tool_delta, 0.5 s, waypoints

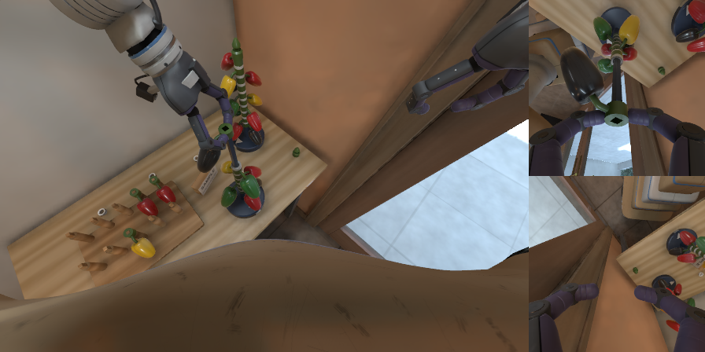R 264 219 223, -1 99 15, -100 0 -9, 39, tips 0 -28 130, 0 27 131. L -68 290 237, 41 91 -6, 10 2 99, 21, tips 0 19 129, 0 -19 129. Base. Camera 1437, 0 89 45, 100 0 0

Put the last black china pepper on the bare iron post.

R500500500500500500501t500500500i500501500 L504500511500501500485t500488493i500519489
